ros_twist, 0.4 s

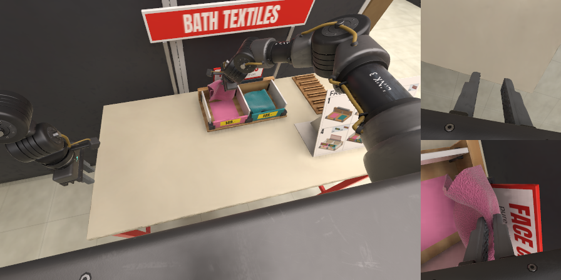R 760 -213 167, 65 1 -76, 76 3 65, 9. L 401 328 172, 0 0 -100, -99 -11 0, 30. Base. Head -12 58. Camera 118 -14 721, 52 -11 -85, -21 -98 0

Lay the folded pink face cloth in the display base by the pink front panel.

right_twist: {linear: {x: -0.051, y: -0.001, z: -0.113}, angular: {x: 0.00, y: 0.07, z: 0.01}}
right_gripper: {position: 0.005}
left_twist: {linear: {x: 0.000, y: 0.000, z: 0.000}, angular: {x: 0.00, y: 0.00, z: 0.00}}
left_gripper: {position: 0.030}
cmd_vel: {linear: {x: 0.000, y: 0.000}, angular: {z: 0.000}}
head: {pan: 0.00, tilt: 0.00}
